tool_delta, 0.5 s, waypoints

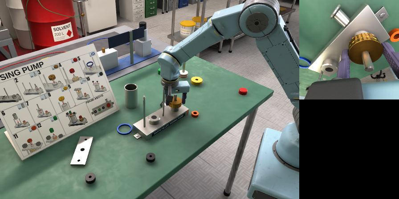R 81 621 824, 0 100 0, 99 0 15, 57. Base. Camera 693, 0 59 80, 100 0 0

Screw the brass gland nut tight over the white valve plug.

R490501499503499453507 B500500500
